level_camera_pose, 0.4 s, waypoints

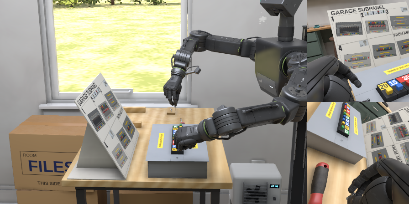R 85 508 1760, 0 100 1, -51 0 -86, 2, tips 13 31 104, 20 46 105, 5 45 105, -8 34 52, -17 34 47. L 89 502 1258, -10 80 59, 98 17 -6, 15, tips 12 -20 104, 13 -58 105, 5 -37 62, -8 -34 56, -18 -33 50. Base. Camera 619, 0 27 96, 100 1 0
R521627690500600501449500414002t500500500i500500500m500500500r500500500l500500500 L522625564490580559598517494015t500500500i500500500m500500500r500500500l500500500 B500500500

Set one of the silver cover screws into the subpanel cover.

R522627660500600500464500407000t502503499i499497499m500499498 Lt500500501i500501500l501500500
